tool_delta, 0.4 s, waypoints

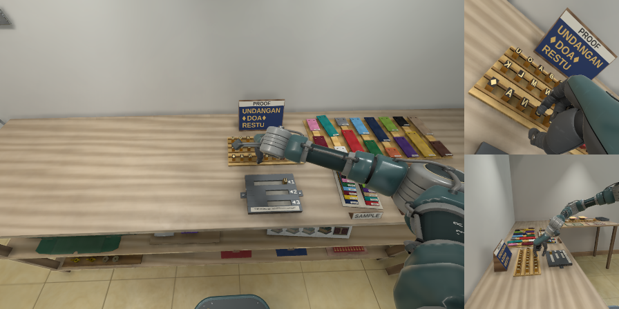R 96 588 458, -1 100 0, -3 0 100, 12, tips 15 28 124, 16 67 125, 7 43 73, -10 40 65, -21 39 60. Base. Camera 651, 0 78 62, 100 0 0

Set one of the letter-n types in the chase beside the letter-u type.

R523520503500499500499t500500500i500500500m499501501r500500500l501500500 B500501500
